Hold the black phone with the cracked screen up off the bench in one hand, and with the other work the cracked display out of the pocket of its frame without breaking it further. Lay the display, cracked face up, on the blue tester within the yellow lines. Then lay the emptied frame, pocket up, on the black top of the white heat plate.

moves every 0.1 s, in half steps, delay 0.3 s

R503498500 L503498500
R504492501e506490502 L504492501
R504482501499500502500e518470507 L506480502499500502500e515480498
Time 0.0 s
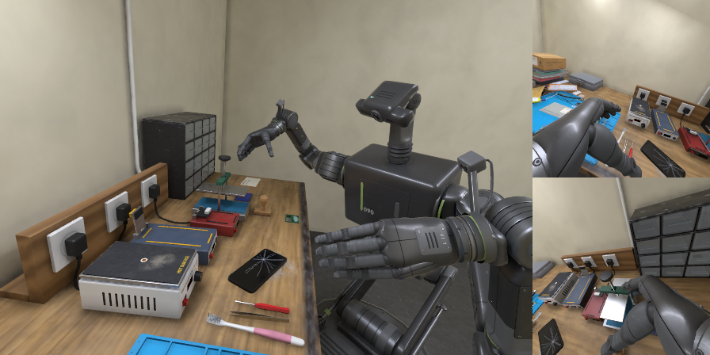C518 R494555486497563423402512514096t515488623i521606624m504606625r487607622l472604602e561571567 L537555344448557563584519551096t515512623i521394624m504394625r487393622l472396602e614604334

R506468502e526446512 L506464502e525460498
R507456504e528426516 L506454502e533444502
R506446502e522416517 L506446502e529436507
R504440501e512414516 L504440501e526432504
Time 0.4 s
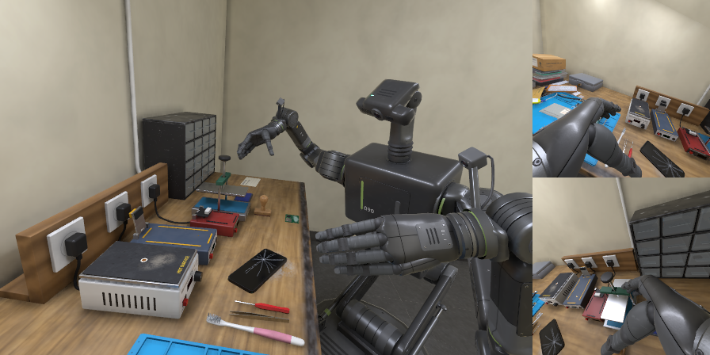C518 R494553486497563422402512513096t515488623i521606624m504606625r487607622l472604602e563569568 L538552344448558563584519551096t515512623i521394624m504394625r487393622l472396602e614603334

R501442498e508420515 L503442500e522434506
R501448498e509428514 L501448498499500502500e519440509
R501456498499500502500e508434512 L501458498e519448511
R501456498e508436512 L501458498e519448511
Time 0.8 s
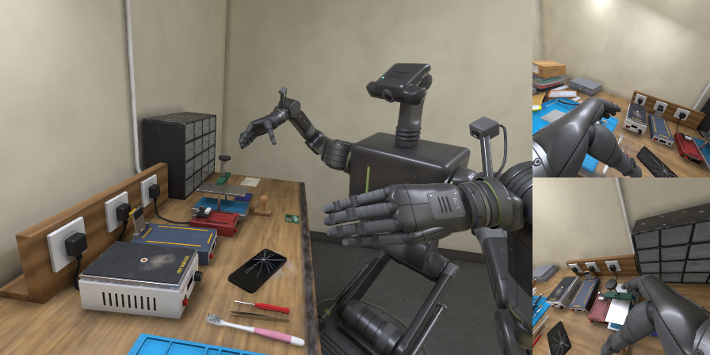C518 R495542487497563422402512513096t515488623i521606624m504606625r487607622l472604602e567553571 L538541345448558563584520551096t515512623i521394624m504394625r487393622l472396602e620590334

R501454498e505434512 L501456498e516446512
R500452500e504430511 L501454498e515444510
R500454500e502434510 L500454497e513446509
R501456498e502436510 L500458497e513446509
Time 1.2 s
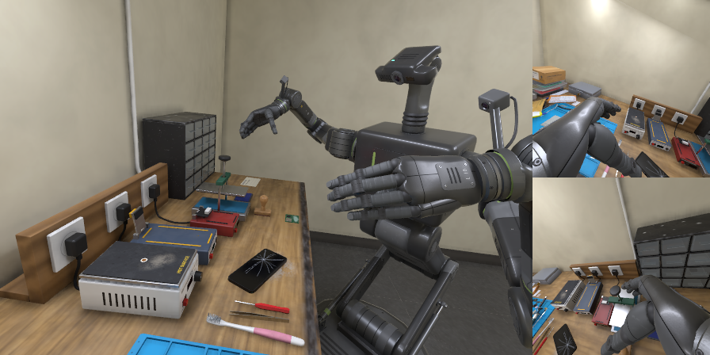C518 R495533487497562422402511513096t515488623i521606624m504606625r487607622l472604602e568539573 L538532345448558563584521551096t515512623i521394624m504394625r487393622l472396602e624579336

R500454497e501434508 L500458497501500498500e512446511
R500452497e501430508 L500456497e511444509
R500452497501500498500e501428508 L500454497e512444508
R501456498e502432507 L500458497e512448508
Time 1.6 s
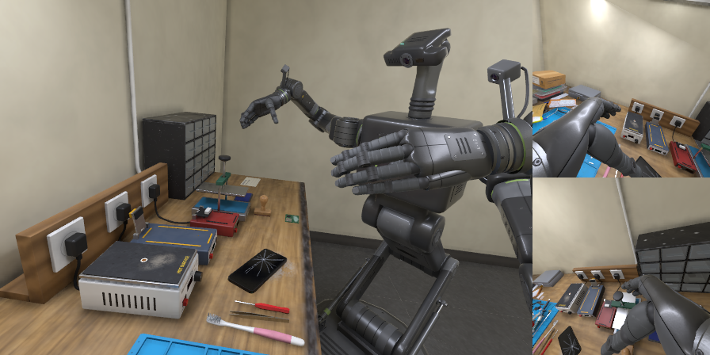C518 R495524487497562422402511513096t515488623i521606624m504606625r487607622l472604602e569526575 L538523345448558563584521551096t515512623i521394624m504394625r487393622l472396602e626567338

R500456497e502432507 L500458497e512448508
R500458497e505430507 L498460499e512448508
R498464496e506428505 L498466496e513452509
R500474497e507440504 L498478496501500498500e512464508
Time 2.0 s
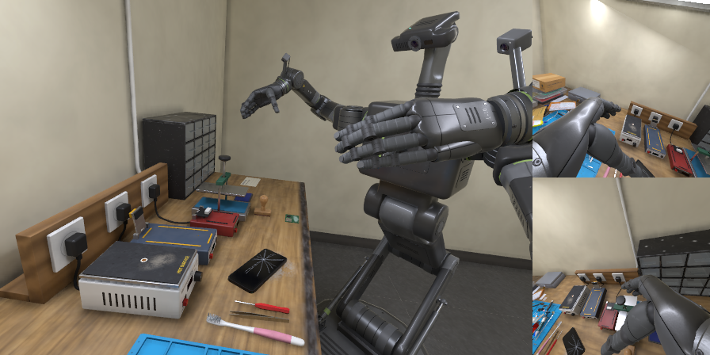C518 R495515487497563422402512513096t515488623i521606624m504606625r487607622l472604602e569513577 L538515345448558563584520551096t515512623i521394624m504394625r487393622l472396602e629556340

R500488497e507460501 Le509482502
Re504484498
hold
hold
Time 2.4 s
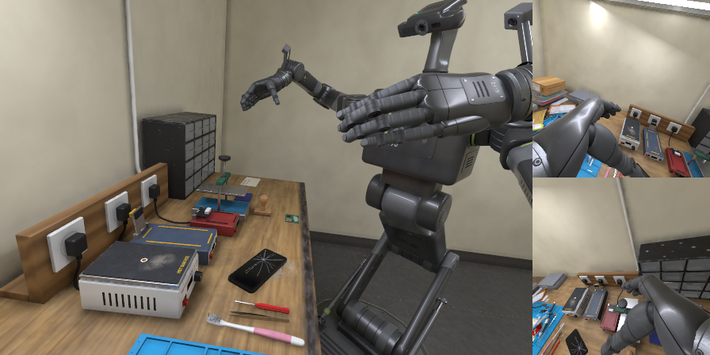C518 R495509487497563422402512513096t515488623i521606624m504606625r487607622l472604602e570499578 L538509344448558563584519551096t515512623i521394624m504394625r487393622l472396602e631547341

hold
hold
hold
R500498497501500498500 L495498496502496501500
L487496491503488500500e505492494
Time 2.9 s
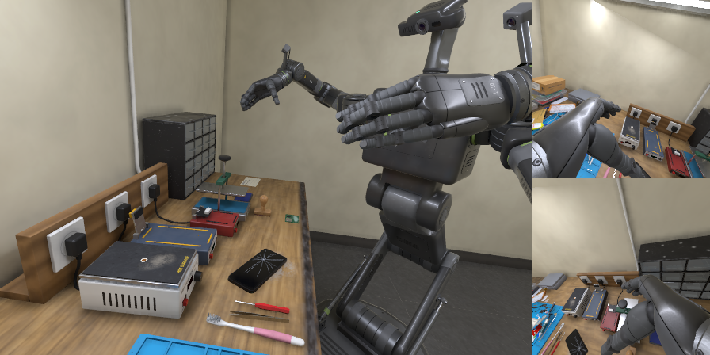C518 R494509487497563422402512513096t515488623i521606624m504606625r487607622l472604602e571497578 L538509344448558563584519551096t515512623i521394624m504394625r487393622l472396602e632546341

L476496485504480501500e512484486
L469492478506474502500e519476482
L463492473508468507500e520472480
R501496498 L458490469508464509500e526466480
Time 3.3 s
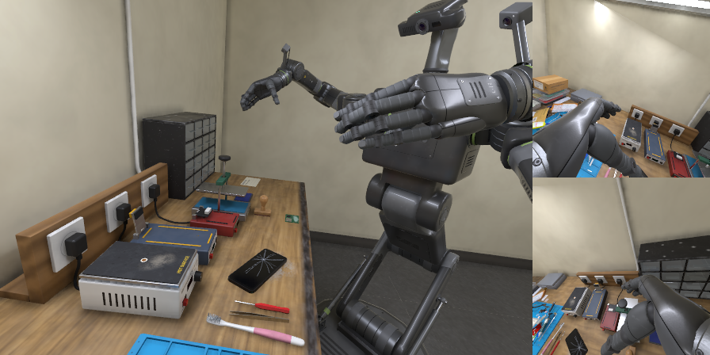C518 R494509487497563423402512513096t515488623i521606624m504606625r487607622l472604602e570497578 L536509343445557561581518555096t515512623i521394624m504394625r487393622l472396602e632546341

L459492467508464515500e531462477
L465490470509466521500e537458476
L473494474507472525500e542458479
L482496481508482528500e545456481
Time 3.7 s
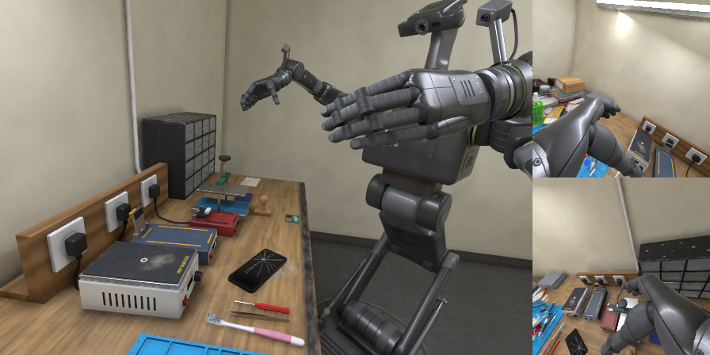C518 R494509487498563423402512513096t515488623i521606624m504606625r487607622l472604602e570497578 L527507338431551551566518572096t515512623i521394624m504394625r487393622l472396602e636541337

L494506489508490528500e547458483
L504516498510500525500e550462485
L512524508511508520500e547464488
L518530513512514516500e543466493
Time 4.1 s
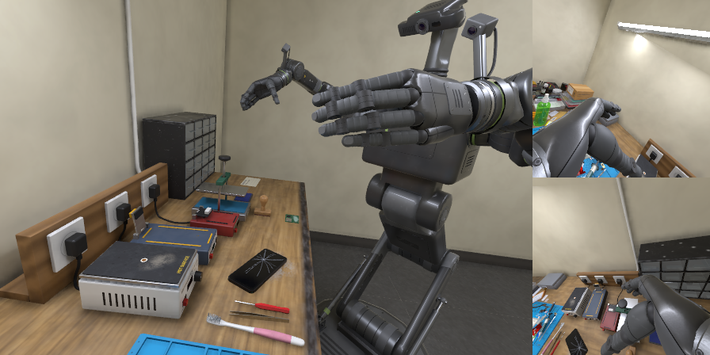C518 R494509487497563423402512513096t515488623i521606624m504606625r487607622l472604602e570497578 L522506333416536540550524583096t515512623i521394624m504394625r487393622l472396602e643532333

L522536517514516512500e541472496
L525536517513516506500e537476497
L524534515511516502500e528482498
L521526510510512501500e520484499
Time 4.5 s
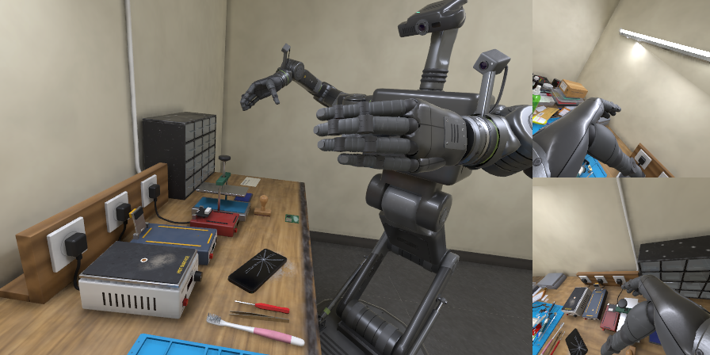C518 R494509487497563423402512513096t515488623i521606624m504606625r487607622l472604602e570497578 L524510335414522547551525582096t515512623i521394624m504394625r487393622l472396602e653525330

L512516505506508500500e514490499
L506506502
hold
hold
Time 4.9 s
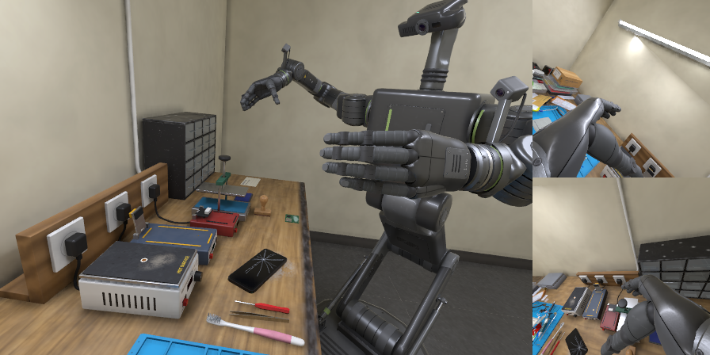C518 R495509487498563423402512513096t515488623i521606624m504606625r487607622l472604602e570497578 L529517339419516556558520579096t515512623i521394624m504394625r487393622l472396602e659521330

hold
hold
hold
L498498496
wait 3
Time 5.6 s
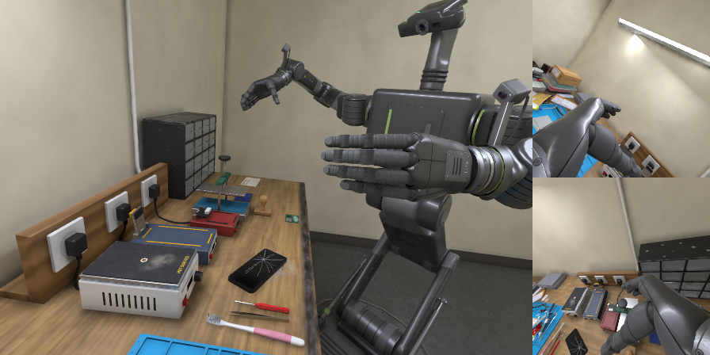C518 R495509487497563423402512513096t515488623i521606624m504606625r487607622l472604602e570497578 L529517339419516557559520578096t515512623i521394624m504394625r487393622l472396602e659521330

L503502500503502500500
L508512507507506501500
L521532518513514503500
L538550533522522506500
L557558541530528508500
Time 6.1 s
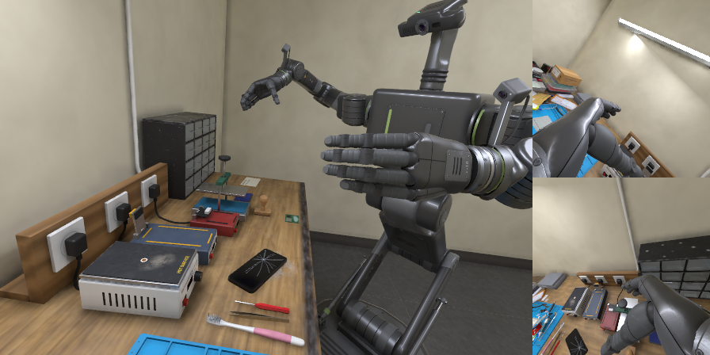C518 R495509487497563423402512513096t515488623i521606624m504606625r487607622l472604602e570497578 L529517339420516557559520578096t515512623i521394624m504394625r487393622l472396602e659521330

L570556542538530512500e549524514
L575546536538526514500e548520515
L568534525534518516500e543514514
L553522515525512514500
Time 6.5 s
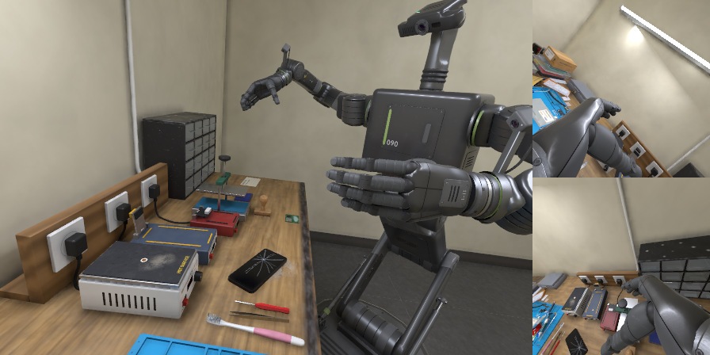C518 R494509487498563423402512513096t515488623i521606624m504606625r487607622l472604602e570497578 L536525345428505569569512572096t515512623i521394624m504394625r487393622l472396602e665525331

L532510506516508509500
hold
L500502500
hold
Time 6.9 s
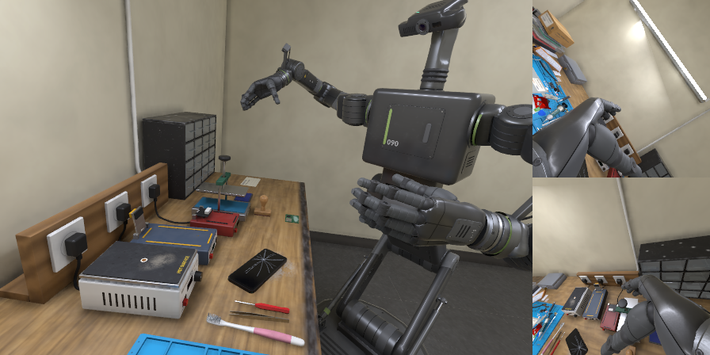C518 R495509487497563423402512513096t515488623i521606624m504606625r487607622l472604602e570497578 L550531351438482576577503564096t515512623i521394624m504394625r487393622l472396602e673528334

L498500499
hold
hold
Ri501500500r500487501l500497502
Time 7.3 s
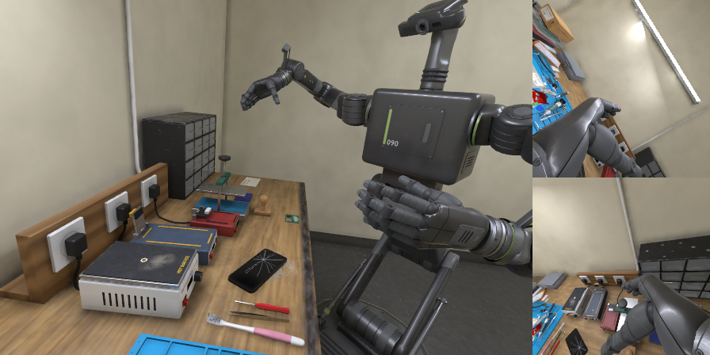C518 R495509487497563423402512513096t515488623i521606624m504606625r487607622l472604602e570497578 L552532351440479577578503562096t515512623i521394624m504394625r487393622l472396602e674528334

Ri502500500m501500500r500460494l502476507
Ri502500500m502500500r502439468l506444494
Rm502500500r503450451l507440465
Rr502476457l504463454
Rr501495479l501492467
Rl500501486
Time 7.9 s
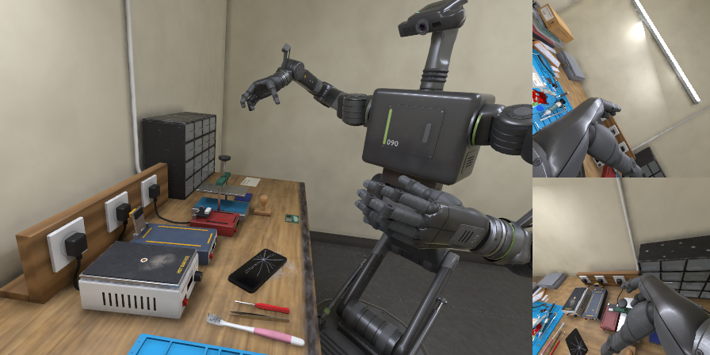C518 R495509487497563423402512513096t515488623i523605624m505606625r487563613l474575609e570497578 L552532351440479577578503562096t515512623i521394624m504394625r487393622l472396602e674528334

Rr500500495l501501494
Rr500501495
R501498493497500497500l500500499
R503498484492500493500e496494499
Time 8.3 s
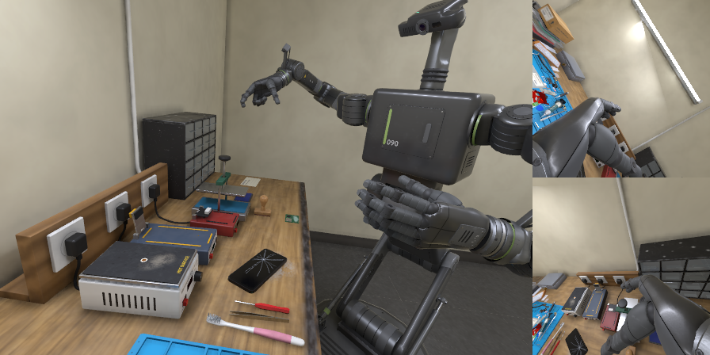C518 R495509487497563423402512513096t515488623i523606624m506606625r490539571l478539562e570497578 L552532351440479577578503562096t515512623i521394624m504394625r487393622l472396602e674528334

R504496474486498488500e489494498
R503496466480498483500e484490497
R504494459474498478500e478492494
R507492453470498471500e474492493
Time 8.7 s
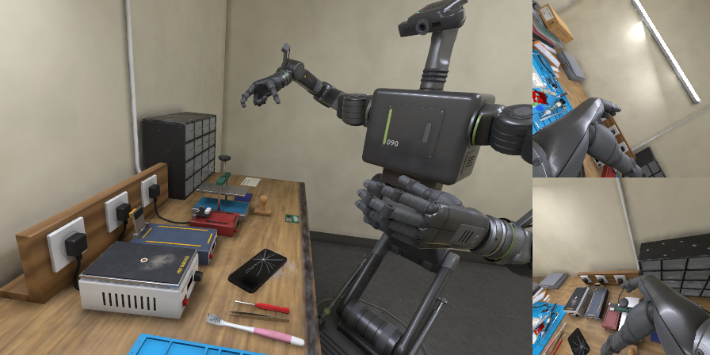C518 R495509485499562421402514513096t515488623i523606624m506606625r490540566l479539560e570497578 L552532351440479577578503562096t515512623i521394624m504394625r487393622l472396602e674528334

R506488447465498464500e468492491
R505484443460500457500e464492490
R504484437455502451500e460494489
R501480438452504445500e457496486
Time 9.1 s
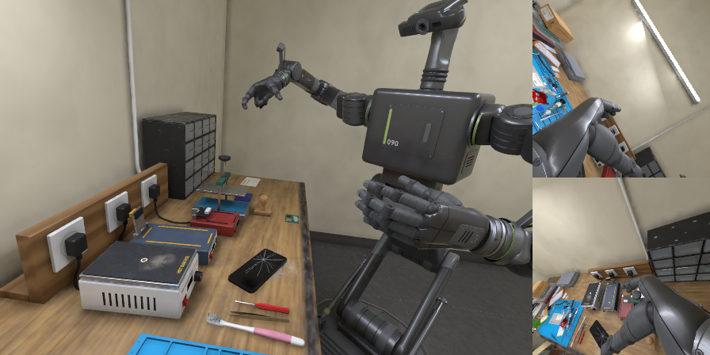C518 R497507478508547412405530508096t515488623i523606624m506606625r490540566l478539560e566495577 L552532351440479577578503562096t515512623i521394624m504394625r487393622l472396602e674528334

R496478438450506438500e452498485
R486478440448508428500e448500481
R476482442446512421500e446504480
R465488449447516414500e446510477
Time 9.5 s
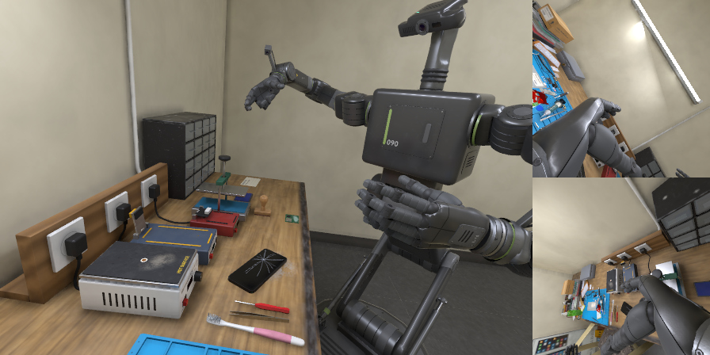C518 R498503466517516403420559495096t515488623i523606624m506606625r490540566l478539560e558494575 L552531351440479577578503562096t515512623i521394624m504394625r487393622l472396602e674528334

R456494453448520407500e447514478
R443508459449524400500e444518473
R434524463449526394500e446524471
R426546470451530386500e447530470 L500500500
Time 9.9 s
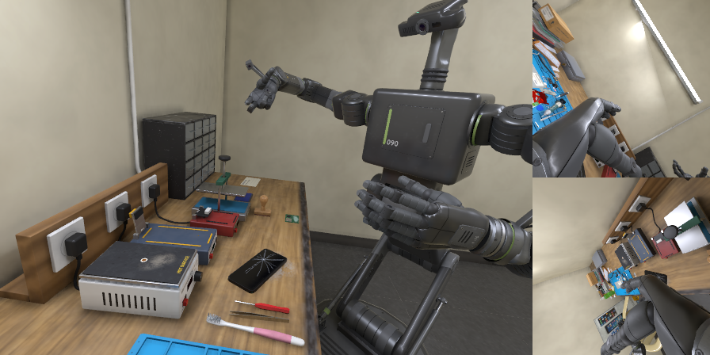C518 R493498454506473404458587473096t515488623i523606624m506606625r490540566l478539560e547495571 L552532351440479577578503562096t515512623i521394624m504394625r487393622l472396602e674528334

R423572476455534381500e451536471
R426594481459536377500
R432622486463540375500
R444640488466542375500
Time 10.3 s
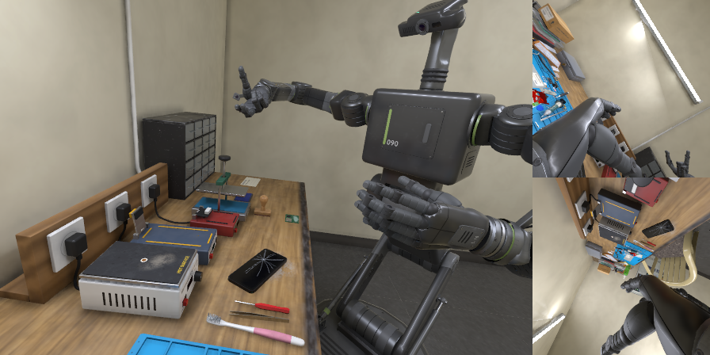C518 R479502448460453421515581444096t515488623i523606624m506606625r490540566l478539560e536499565 L552532351440479577578503562096t515512623i521394624m504394625r487393622l472396602e674529334

R457650486469542380500
R470642474474538393500e462570456
R480628453481530406500e459584443
R489602427488520426500
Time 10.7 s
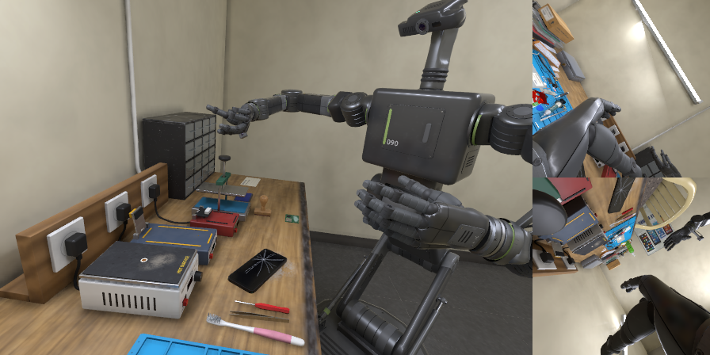C518 R463526446415491448547532418096t515488623i523606624m506606625r490540566l478539560e527509559 L552532351440479577578503562096t515512623i521394624m504394625r487393622l472396602e674528334

R498582405496510438500
R504570395506504447500e450560399
R511568399518500452500e454550391
R523570409528496453500e461540386
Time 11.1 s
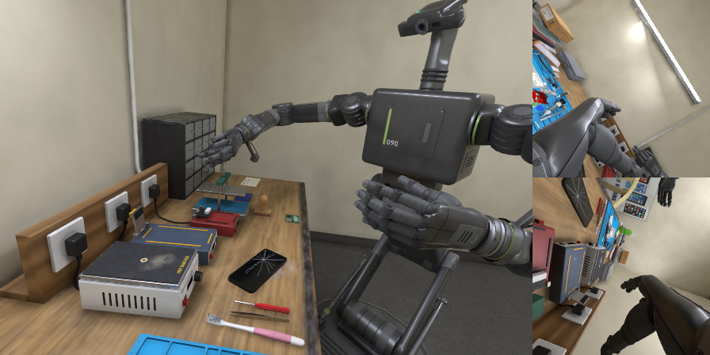C518 R458554438416542465535491407096t515488623i523606624m506606625r490540566l478539560e519524548 L551532351440479577578503562096t515512623i521394624m504394625r487393622l472396602e674528334

R536560420535488456500e467524389
R550546430535482459500e474514393
R564532436536476462500
R574518442533470465500
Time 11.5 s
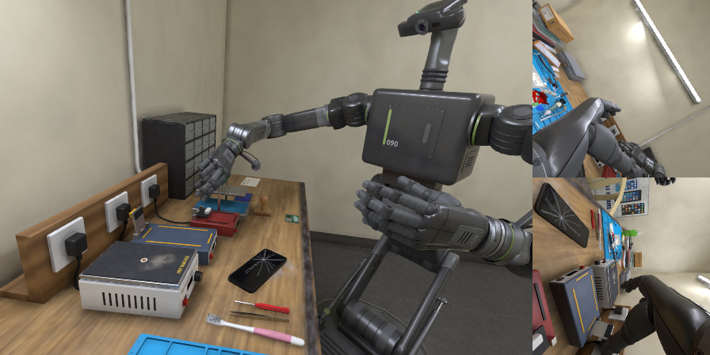C518 R460570418436571472530489405096t515488623i523606624m506606625r490540566l478539560e510534527 L551532351440479577578503562096t515512623i521394624m504394625r487393622l472396602e674528334

R579504446529466467500
R580492453526466470500
R577484461524466473500
R574476469520466475500
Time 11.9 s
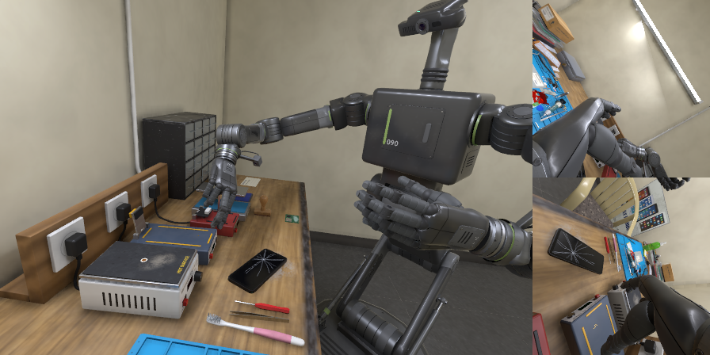C518 R473578405461591483544502410096t515488623i523606624m506606625r490540566l478539560e505536506 L551532351440479577578503562096t515512623i521394624m504394625r487393622l472396602e674528334

R568474474517468478500e501480432
R561470479514470481500e503478439
R553472485512472484500e505480449
R545474488507476485500e506484457
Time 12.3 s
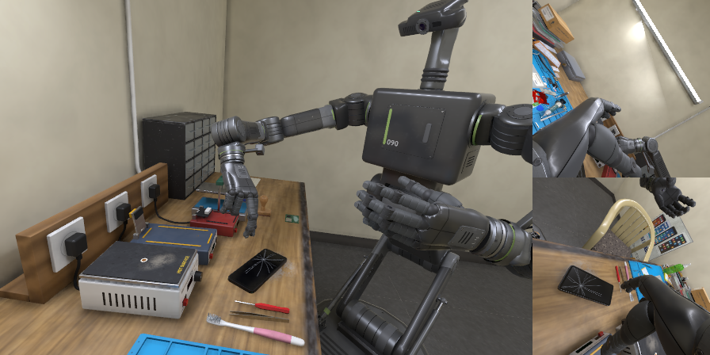C518 R489576397483598492565505424096t515488623i523606624m506606625r490540566l478539560e505534489 L552532351440479577578503562096t515512623i521394624m504394625r487393622l472396602e674528334

R535478493506482490500
R527482497504486493500
R517486499502490494500
hold
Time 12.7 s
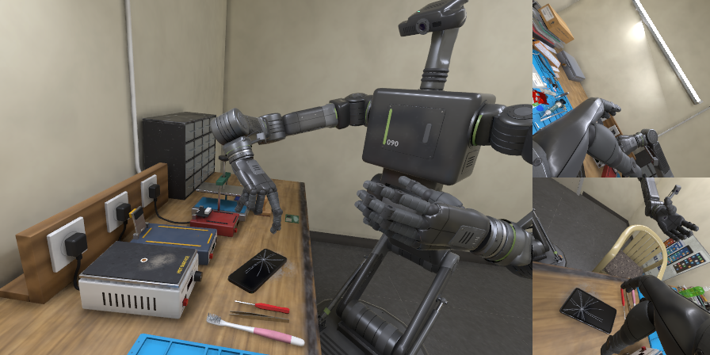C518 R500571393496600498579502438096t515488623i523606624m506606625r490540566l478539560e505530479 L552532351440478577578503562096t515512623i521394624m504394625r487393622l472396602e674528334

hold
R500498503
hold
hold
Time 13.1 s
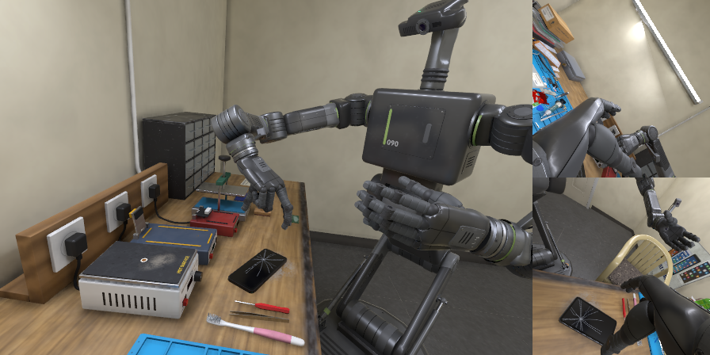C518 R505569392500600500583500445096t515488623i523606624m506606625r490540566l478539560e506529475 L552532351440478577578503562096t515512623i521394624m504394625r487393622l472396602e674528334

hold
hold
R500496506
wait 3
R502542501 L523500501509500508500
R502584501 L545504500518500513500
R502612501 L559508499522498517500
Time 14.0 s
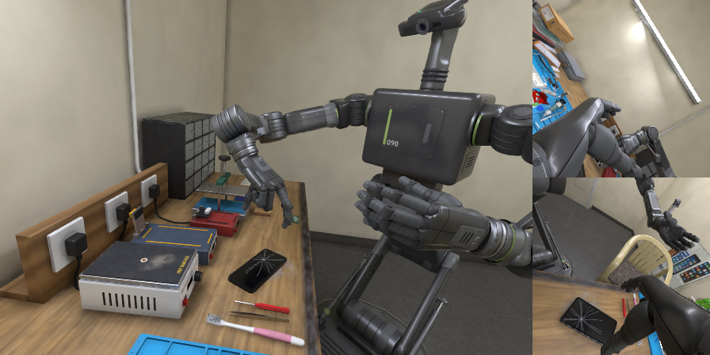C518 R504569393500600500583500444096t515488623i523606624m506606625r490540566l478539560e506529475 L552532351440479577578503562096t515512623i521394624m504394625r487393622l472396602e674528334

R499598502499500502500 L558504497522500517500
R500566503 L557504499522500517500
R500528503 L558504500524500518500
L558504500524500518500
